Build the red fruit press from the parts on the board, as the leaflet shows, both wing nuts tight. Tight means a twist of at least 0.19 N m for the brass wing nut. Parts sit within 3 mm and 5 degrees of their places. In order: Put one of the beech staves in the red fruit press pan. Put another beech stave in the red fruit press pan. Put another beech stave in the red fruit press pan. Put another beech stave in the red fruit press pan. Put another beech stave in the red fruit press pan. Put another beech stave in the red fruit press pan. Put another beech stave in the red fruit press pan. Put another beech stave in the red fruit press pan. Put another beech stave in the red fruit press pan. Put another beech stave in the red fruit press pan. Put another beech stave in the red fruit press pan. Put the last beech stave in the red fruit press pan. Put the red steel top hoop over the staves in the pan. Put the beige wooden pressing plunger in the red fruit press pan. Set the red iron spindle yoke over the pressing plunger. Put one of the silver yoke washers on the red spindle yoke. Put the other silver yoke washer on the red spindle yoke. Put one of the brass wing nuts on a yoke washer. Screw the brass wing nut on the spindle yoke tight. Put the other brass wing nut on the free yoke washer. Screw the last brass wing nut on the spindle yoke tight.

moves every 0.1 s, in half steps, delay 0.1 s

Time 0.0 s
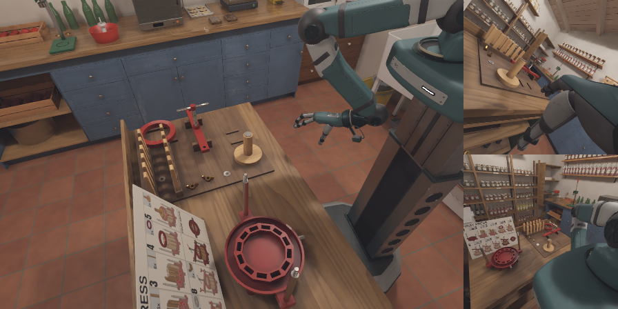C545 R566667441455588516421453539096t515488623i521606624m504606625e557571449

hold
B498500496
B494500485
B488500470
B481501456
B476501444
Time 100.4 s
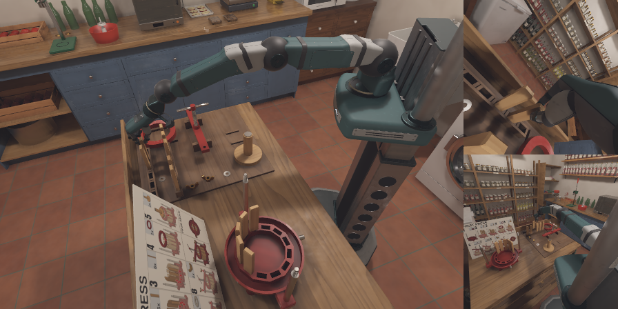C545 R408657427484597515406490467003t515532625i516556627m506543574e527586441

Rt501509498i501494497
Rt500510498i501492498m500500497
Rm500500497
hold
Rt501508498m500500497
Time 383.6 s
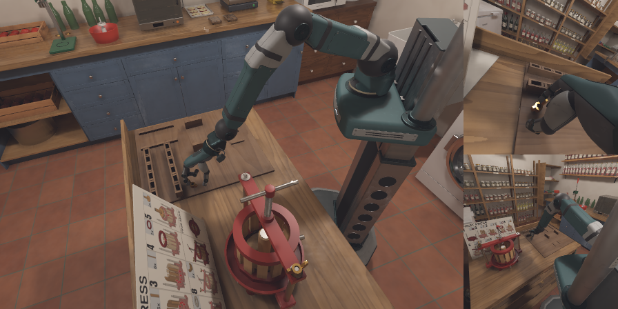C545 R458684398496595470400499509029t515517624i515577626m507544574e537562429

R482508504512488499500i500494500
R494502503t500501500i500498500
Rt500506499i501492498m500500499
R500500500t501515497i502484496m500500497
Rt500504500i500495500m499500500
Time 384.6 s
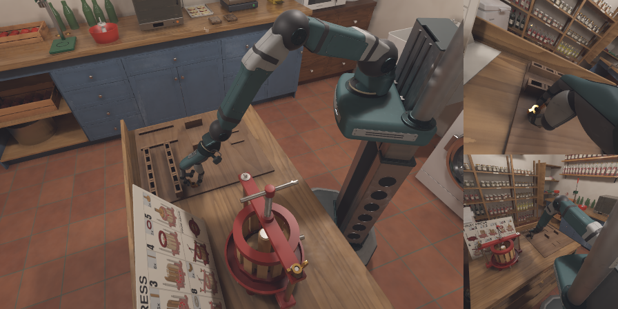C545 R454685399499597477400499502009t515529624i516563625m506544573e535565429

Rt500503500i500499500m500500501
Rt501509498i501493498m500500499
Rt502515495i502487495m500500497
Rm500500497
Rt501515495i502486495m500500497
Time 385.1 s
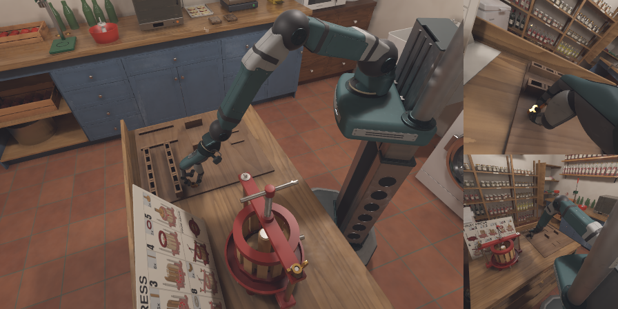C545 R455685399499597477400499502006t515531624i516561625m506544571e535565429

Rt501514496m500500497
Rm500500497
R500494500m500500497
R500470500
R501444498m500500497
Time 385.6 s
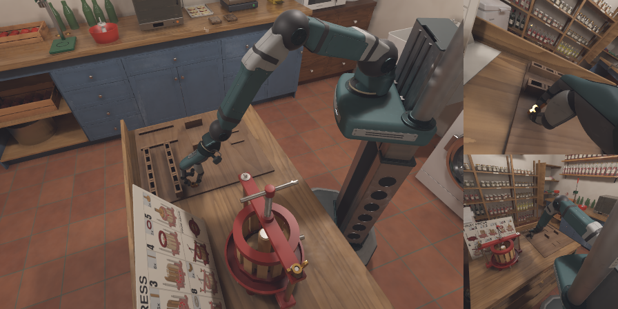C545 R454685399499597477400499502006t515532624i516561625m506544567e535565429

R510428494500498500500
R518420487500496500500
R535420473501494498500m500501498
R550424461501490498500
R556426455500490500500
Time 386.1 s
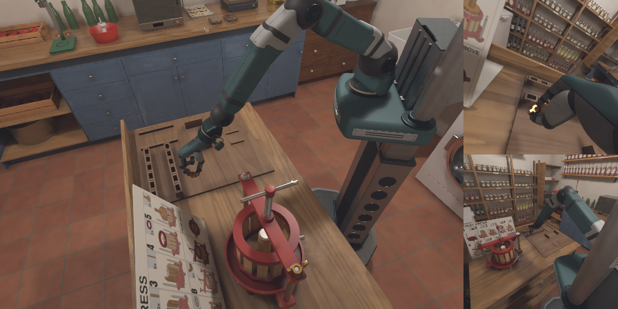C545 R458666395499597477400499499006t515532624i516561625m506544564e544550429

R560426453500490500500
R560424453501488498500
R558424452501488498500
R559426450501488498500
R561426451501488498500
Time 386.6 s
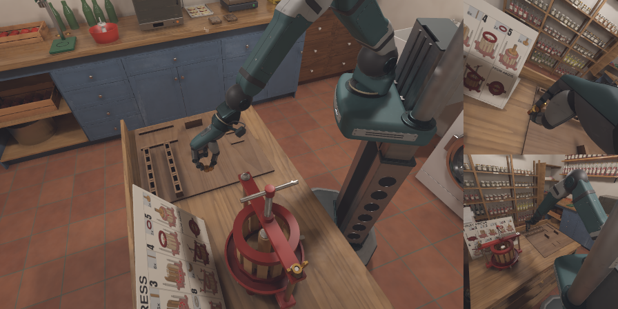C545 R474646384501597477401499489006t515532624i516561625m506545563e559534428

R560426453500488500500
R558424452500486500500
R559424450501486498500
R561426451499486497500
R558430452499488497500
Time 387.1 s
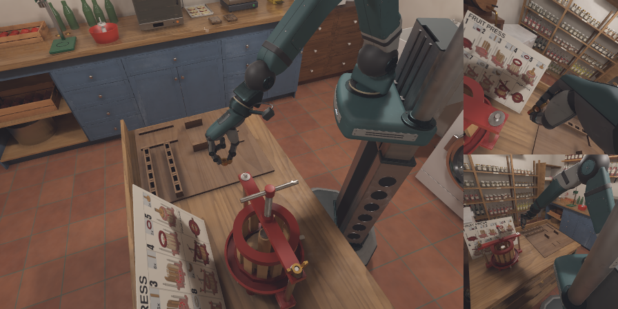C545 R489625372504597477403499476006t515532624i516561625m506545563e576523430

R553438456500488500500t503514496
R539476466500490500500
R523514478
R508520489
R505508496500498500500
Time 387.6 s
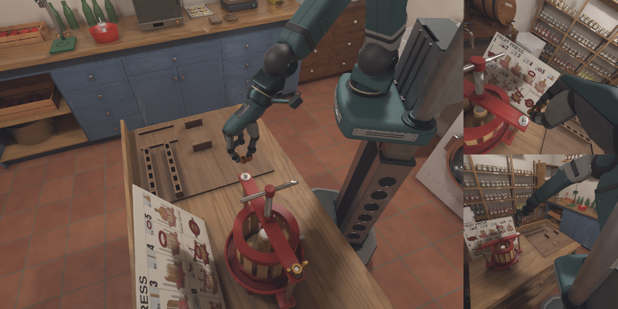C545 R501616362507597477405499468006t516532624i516561625m506545563e584519431

hold
hold
hold
hold
hold
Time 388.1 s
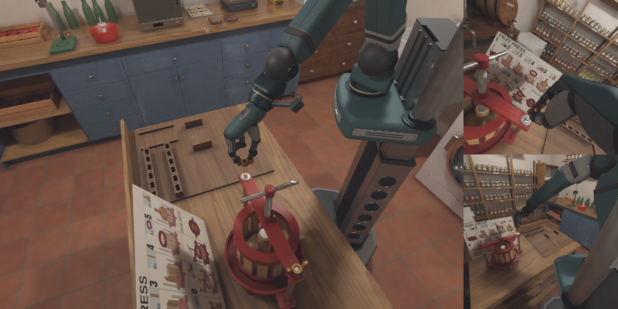C545 R501617362507597478406499467006t516532624i516561625m506545563e584519431

hold
hold
hold
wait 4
R500510500
R502520501
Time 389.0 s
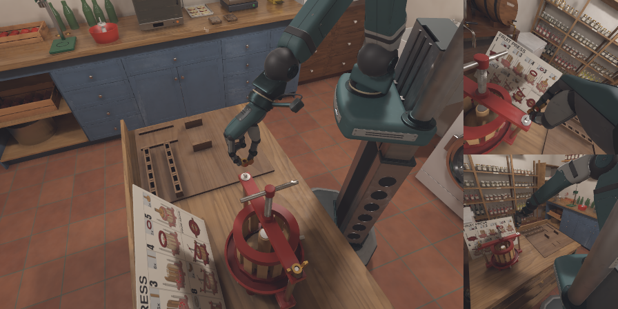C545 R501617362507597478406499467006t516532624i516561625m506545563e584519431

R502526501
R500524500
R500522500
R502520501
R502516501
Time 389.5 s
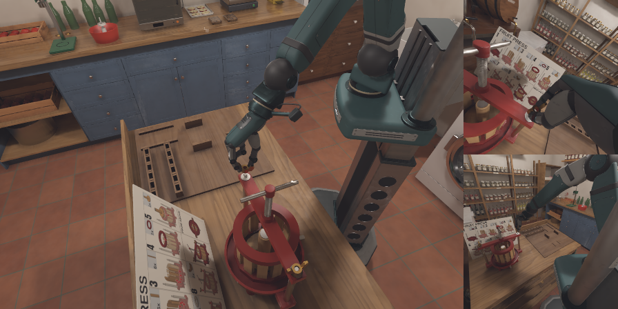C545 R502624362507597478406499467006t516532624i516561625m506545563e581521429

R500510500
R500506500
hold
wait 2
R500502500
R500504500
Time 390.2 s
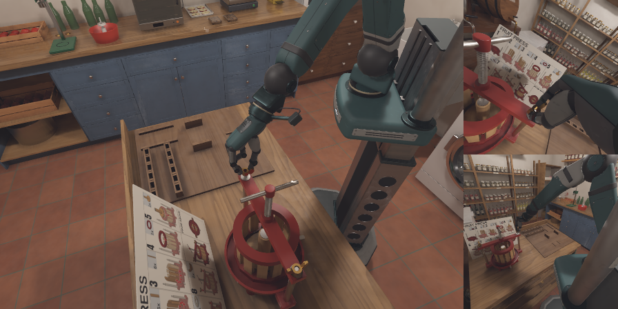C545 R502626362507597478406499467006t516532624i516561625m506545563e580522428

R500504500
R502504501
R502504501
R500506500t501514496
R500506500
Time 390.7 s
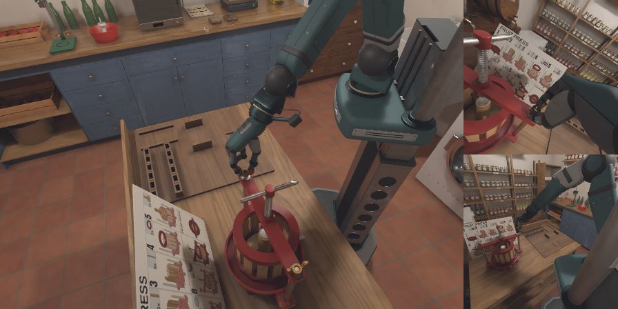C545 R502627362507597477406499467006t516532624i516561625m506545563e580522428

R500504500
R500502500
R500504500498502499500
R501504503490512497500
R500504504482522495500
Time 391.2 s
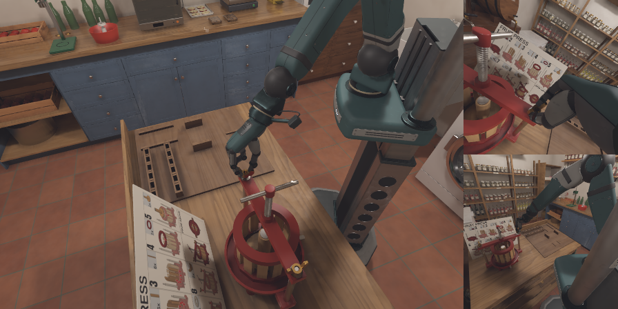C545 R502628362507597477405499468006t516532624i516561625m506545563e579522427

R500504504476526494500
R502506505476526494500
R502506505480522496500
R500504504481518497500
R500504504483516498500
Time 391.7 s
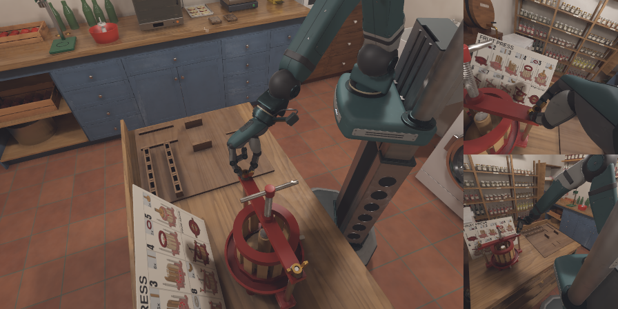C545 R502628362504591458401499488006t515532624i516561625m506545563e580522428

R500504504485514499500
R501498503491508500500
R501490503
hold
hold
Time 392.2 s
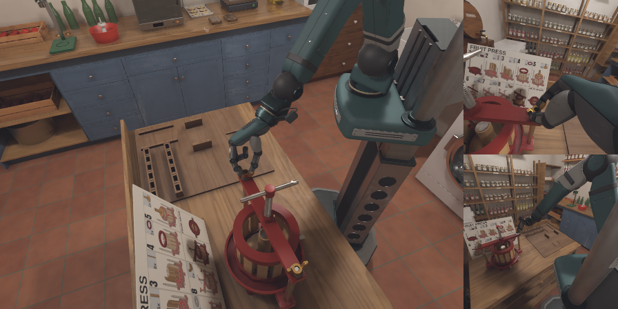C545 R502628362501586449400499497006t516532624i516561625m506545563e580521429

Rt501511497i501490497
Rt500504499i500496499
Rt500499500i500501500
Rt500497500i500503500
Rt501495500i501505500
R500500500t501485500i500516500m500499505
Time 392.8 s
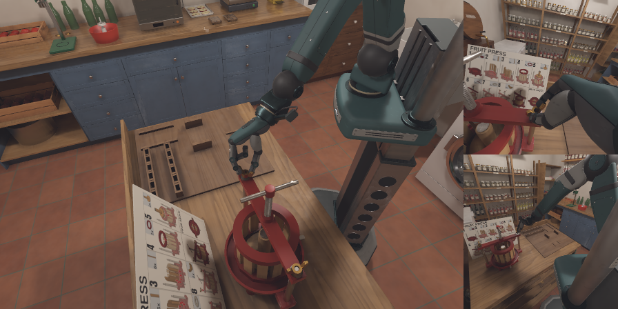C545 R502627362500586449400499497009t515530624i516563625m506545563e581521429

Rt500487500m500499506
Rt500491500i499509500m500500506
Rm500500506
Rm500500505
Rm500499504
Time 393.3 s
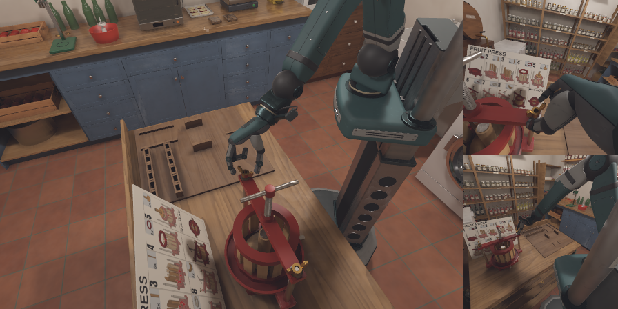C545 R502627362500586449400499498029t515516624i515577625m506544570e581521429

R501498503509490505500
R503498504519480508500m500500501
R501496503522476510500m500500501
R501496503524476511500
R501498503525476509500
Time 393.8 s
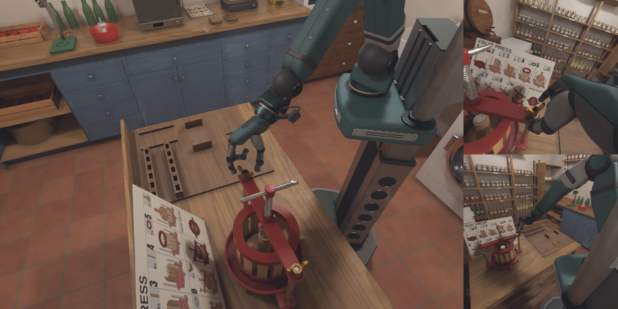C545 R502626363501591459401495486029t515516624i515577625m506543574e581521429

R503498504523476508500
R503498504522474510500
R503498504522474510500
R502498501522474510500
R502498501522474510500
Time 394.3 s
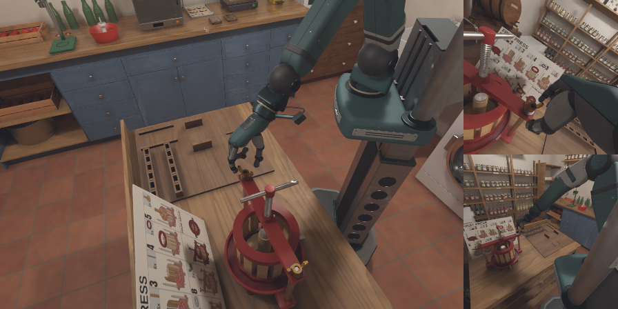C545 R503626365500598480408492461029t515516624i515577625m506543574e582520429

R503498504523474508500
R504498505520476509500
R504498509512486504500
R505500516
R509500521500502500500
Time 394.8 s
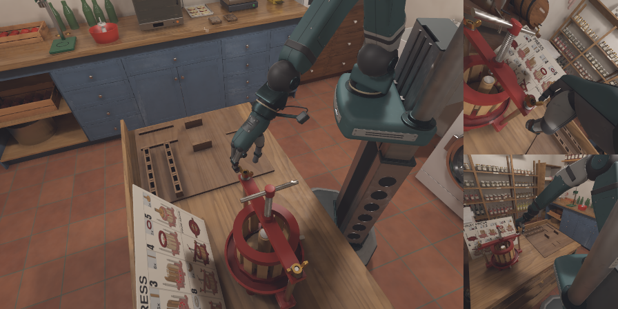C545 R503626367496600497419495442029t515516624i515577625m506543574e582520430

R517500523
R524500519500500500500
R527500512i500497500
R528500504500496500500i500496500
R529500497i500495500
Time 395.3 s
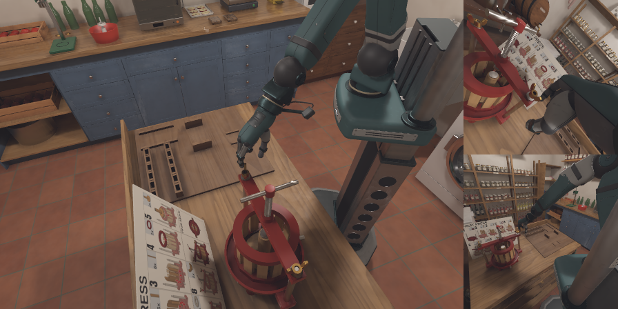C545 R508626371496600497419494442031t515516624i515580625m506543574e586518432

R525500486500494500500i500494500
R522500480500494500500
R514500474501494498500i501496500
R507500470501494498500
R498500470500494500500
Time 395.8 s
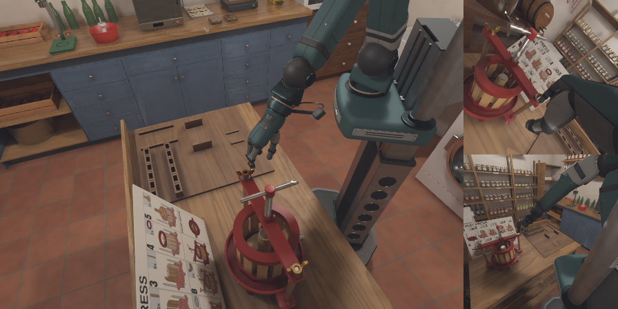C545 R513626368496600497422495438028t515516624i514575625m506543574e588518432

R491500470i501501501
R485502474i501503501
R479502480i501504501
R473500488500502500500i501505500
R471500496i500506500
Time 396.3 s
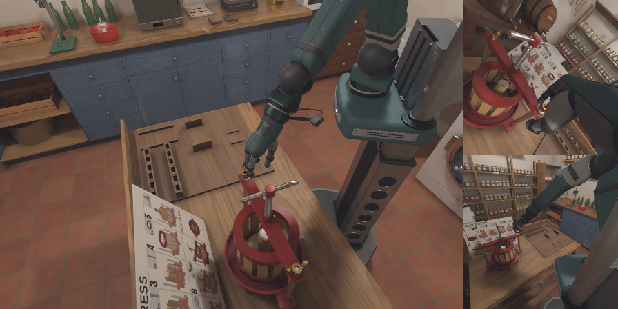C545 R510626361496600497423495436027t515516624i516573626m506543574e585520429

R473500504500504500500i499506500
R475500514500506500500i499506500
R478500520500506500500i499505500
R484500525500506500500i499504500
R493500530500506500500i498502499
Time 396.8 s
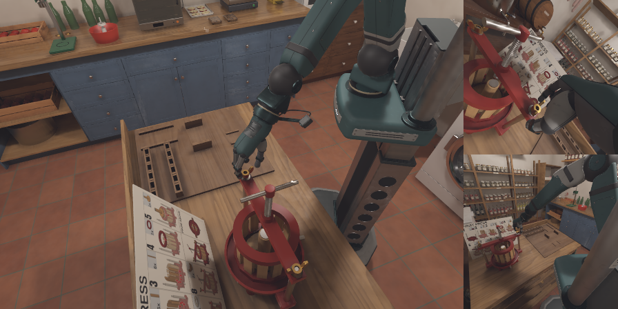C545 R504626363496600497421495439030t515516624i516579626m506543574e581521428

R501500532i498500499
R509500530499504502500i498498499
R515500526i499497500
R521500520i500496500
R525500516501498498500i500495500
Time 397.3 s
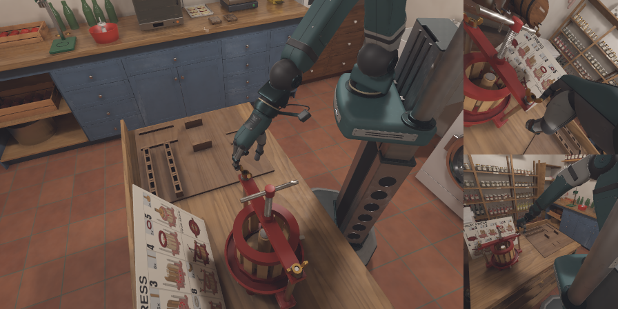C545 R505626370495600496419494442032t515516624i514582625m506543574e584519431

R528500506i501494500
R529500497500496500500i501493500
R526500489500494500500i501493500
R523500483500494500500i501493500
R515500476500494500500i501495500
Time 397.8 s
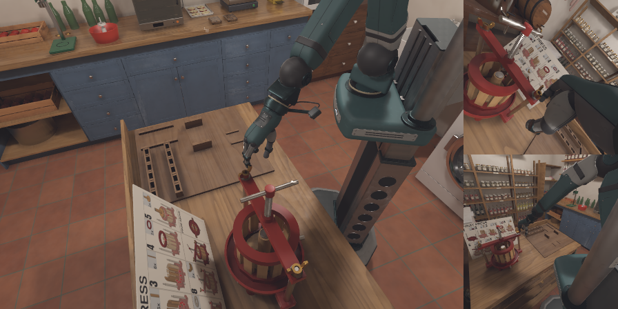C545 R511626371496600497420495440030t515516624i514578625m506543574e588518433

R509500471500494500500
R501502469500494500500
R494502469i501501500
R486500472
R480500478i501504501
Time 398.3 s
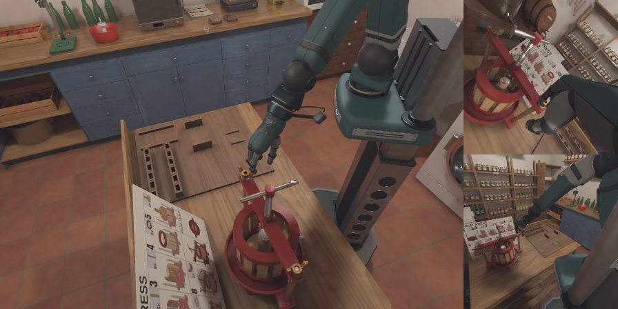C545 R513626364496600496423494436027t515516624i515572625m506543574e586519430

R474500486i501506501
R472502494500502500500i500507501
R473502504500504500500
R475500512500504500500i499506500
R483500516500504500500
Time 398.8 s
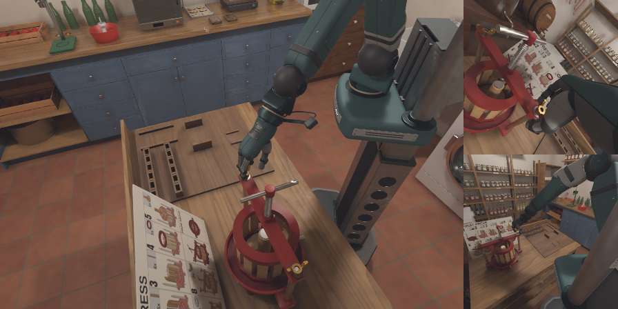C545 R506627361496600497422495437028t515516624i516576626m506543574e582521427

R489500512500504500500i499504500
R494500508
Ri499501500
Ri498500499
hold
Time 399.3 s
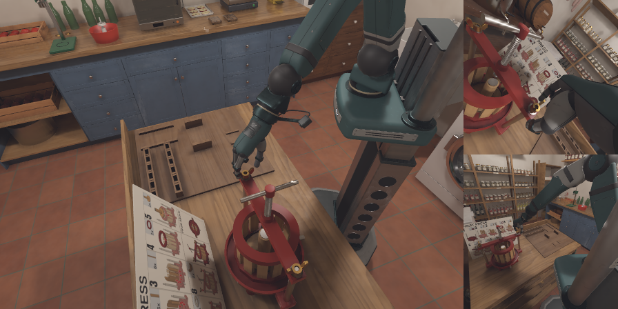C545 R504627363496600497421495439030t515516624i516580626m506543574e581521428

Ri498499499
Ri499499500
hold
Ri500498500
R496498507i500498500
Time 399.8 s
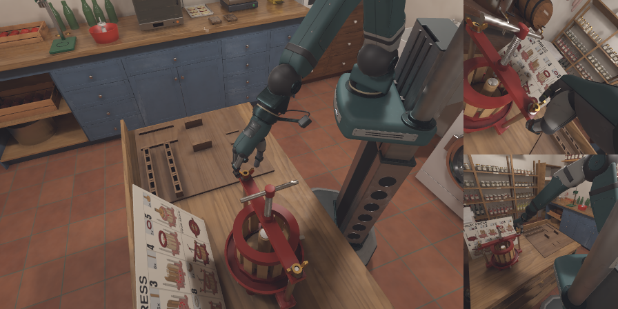C545 R504627363496600497421495439030t515516624i514579625m506543574e581521428

R492498514500504500500
R493500521i500498500
R498500529500504500500
R507500529500504500500i500498500
R515500526
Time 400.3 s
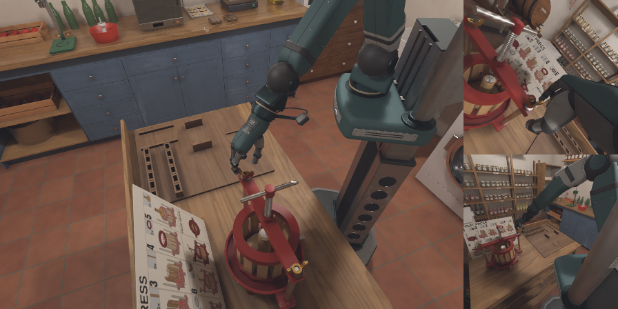C545 R503627367496600497419495441030t515516624i515578625m506543574e582521429

R522500523i500497500
R525500518
R528500508500498500500i500496500
R530500500500496500500
R527500492500494500500i501495500
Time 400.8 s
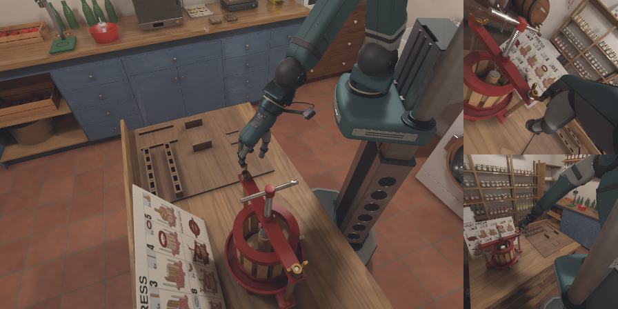C545 R508627371495600497419494441030t515516624i514579625m506543574e586518432

R523500483500494500500
R518500475501494498500
R511500472501494498500
R503500470500494500500
R496502470i501500500
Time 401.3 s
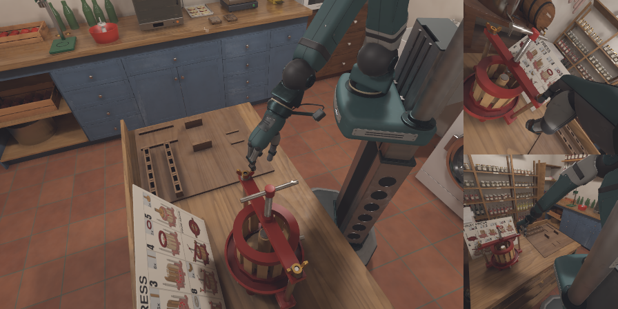C545 R513627367496600497422495437028t515516624i515574625m506543574e587518432

R487502473i501502500
R481502476i501503500
R475500482i500505500
R473500490500502500500
R472500501500504500500i500506501
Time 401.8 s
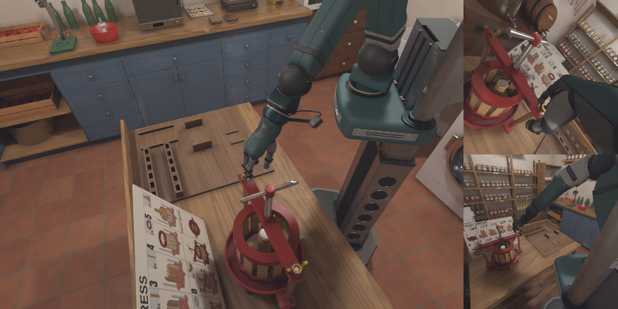C545 R510627361496600497423495436027t515516624i516573625m506543574e584520428

R472500510500504500500i499506501
R477500517500506500500
R481500524500506500500i499504500
R488500527499506502500i499503500
R496500529499506502500
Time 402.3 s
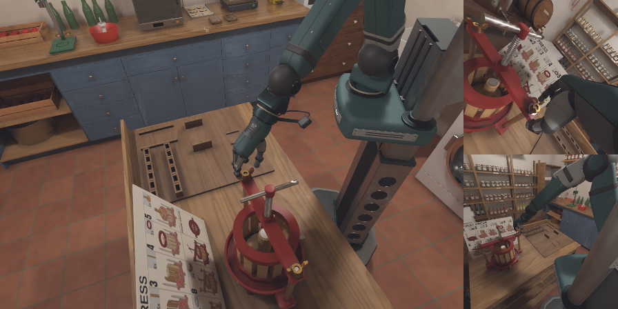C545 R503627363496600497421495439030t515516624i516579626m506543574e581521428

R504500530500504500500i499500499
R512500529i499498499
R519500524i499496499
R524500519i499495500
R527500512i499494500
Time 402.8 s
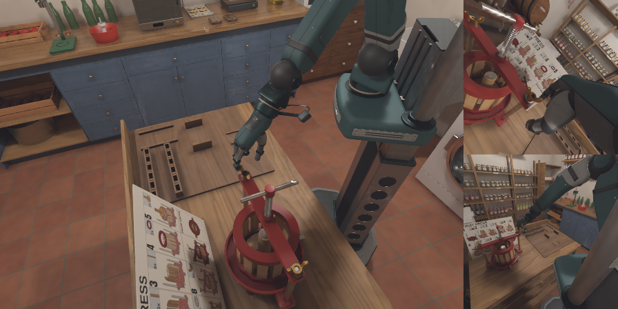C545 R505627370495600497419494442032t515516624i515582625m506543574e584519431

R529500502500496500500i500493500
R529500493500494500500i501493500
R526500485501494498500
R519500478501494498500i502494500
R512500473500494500500
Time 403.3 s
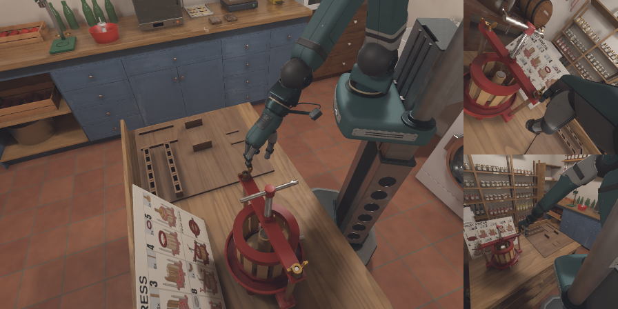C545 R512627370496600497421495439029t515516624i514577625m506543574e587518433

R504500471500494500500
R496500469500496500500i501500500
R488502471i501502500
R484502475i500504500
R478500481i500505500
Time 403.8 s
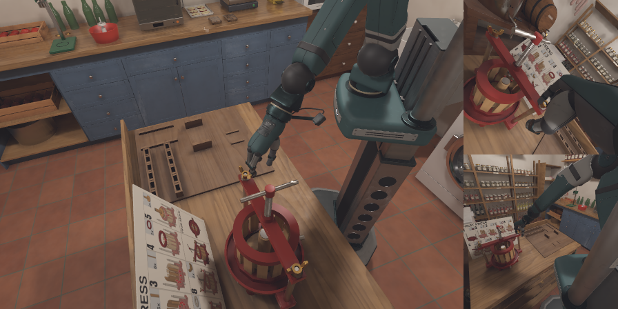C545 R512627363496600497423495436026t515516624i516572625m506543574e586519429

R472500489i500506500
R471500498500504500500i500507500
R471502507500506500500
R475502516500506500500i499506501
R480500521499506502500
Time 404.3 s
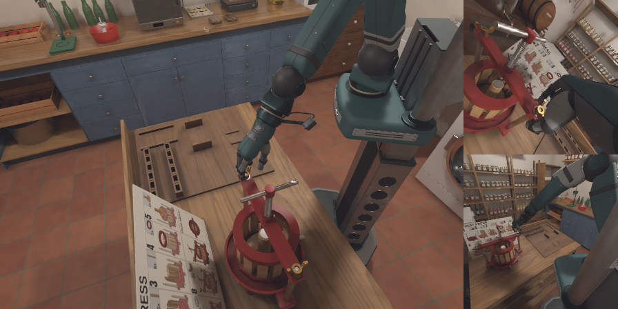C545 R506627361496600497422495438029t515516624i516577625m506543574e582521427

R488500527499506502500i498503501
R495500531500506500500
R502500530i499499500
R510500528500502500500i499497499
R518500526500502500500i499496499
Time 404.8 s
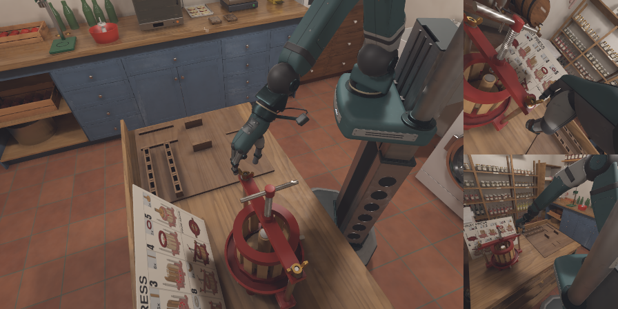C545 R503627367496600497419495441032t515516624i515582626m506543574e582521429

R523500521
R527500512500498500500i500495500
R528500504500496500500i501494500
R526500494501496498500i501493500
R524500485501494498500
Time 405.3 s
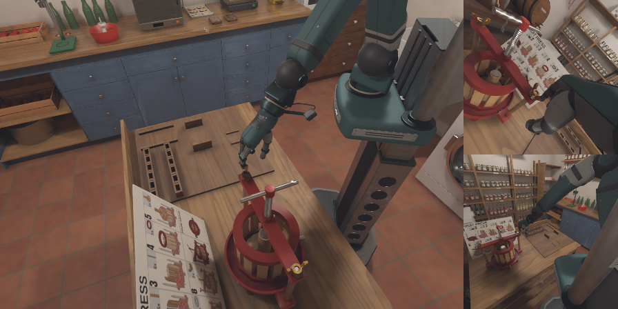C545 R509628371495600497419494441031t515516624i514581625m506543574e586518432

R520500484500494500500i502493499
R515500485
R510500485500496500500i503492500
R510500485
hold
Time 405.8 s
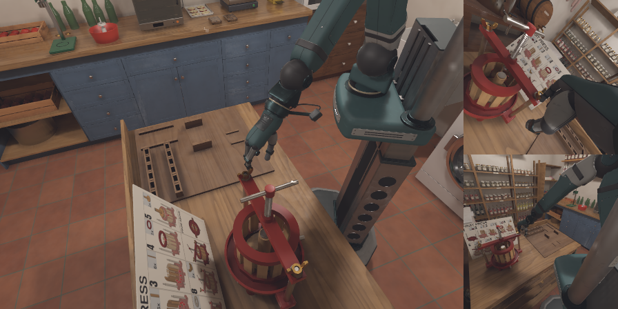C545 R512628370496600496421495439030t515516624i513579625m506543574e587518432

Ri504493500
Rt500502500i504492500
R509490491t500508500i502489500
R506476497502498501500t500508499i502490499m500500499
R501470494504492505500t501518496i504480496m500500497
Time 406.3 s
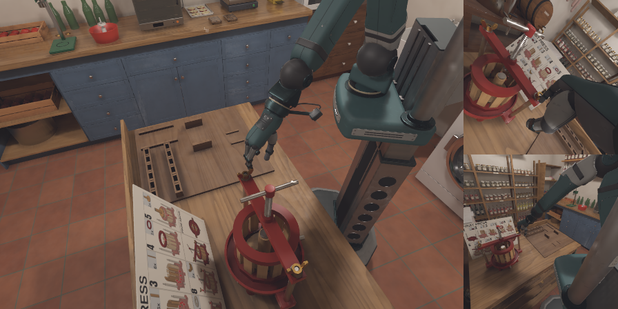C545 R512626370496600497421495439024t515520624i514574626m506543574e587518432

R495476488510482510500t502528492i505473491m500500497
R487488482513474514500t502525492i503476492m500500497
R483496482515472515500t499490503i498510503m500500499
R484500483516472517500t499486505i497515506m500500502
R486498483516472517500
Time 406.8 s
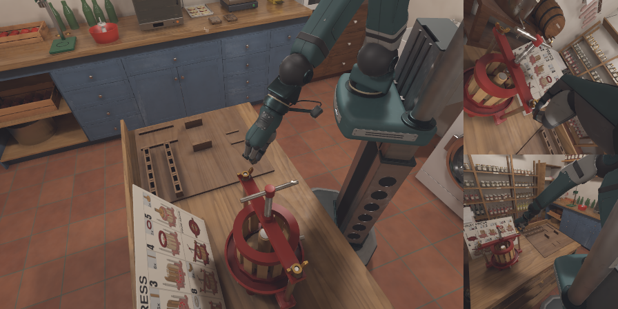C545 R509622366485599505435494425000t516536622i516557622m506543571e588518432

R486500483516472517500
R484502483516472517500m500500502
R487504482516472517500
R487508482514474517500
R491520488509482512500
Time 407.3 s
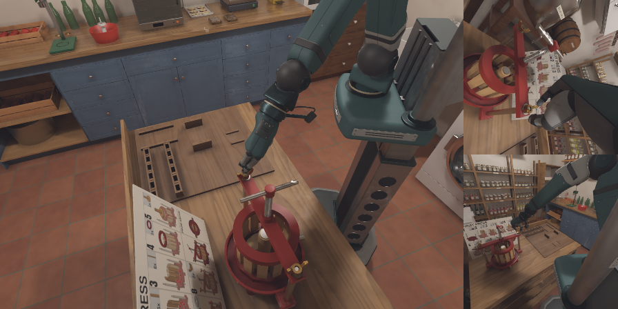C545 R504623362467593513458498409013t515527624i515566626m506543574e585520429

R496532495
R498528499498506495500
R497512501492518485500
R496500503490526481500
R496496503488528480500
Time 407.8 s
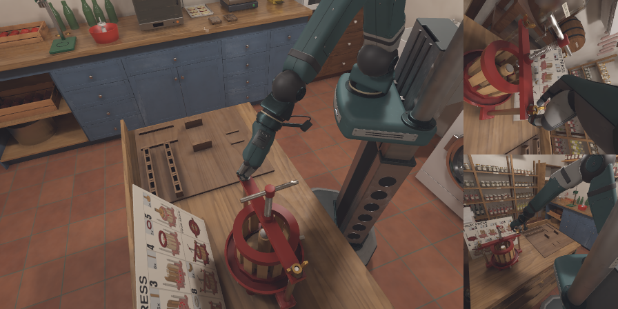C545 R503628361470594514455499411013t515527624i515566626m506543574e581522425

R497498501488528480500
R496498500487528482500
R496498503488528484500
R495498504487526486500t502502500
R495500504487528486500
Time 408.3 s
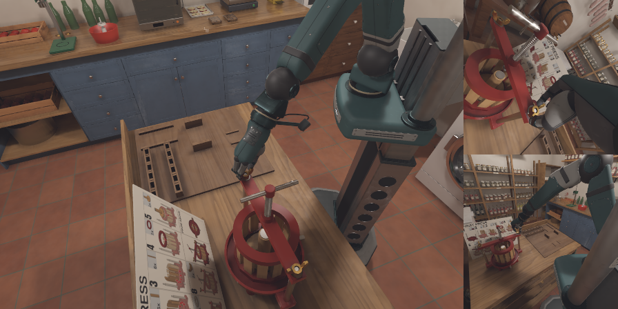C545 R503628361490599508433499426015t512525625i515567626m506543574e580523425

R495500504485528485500t504503499
R494500506484528487500t506504499i499499499
R496500507486528488500t508504499
R496500507483528489500t509505500
R496500507483528489500t507504500
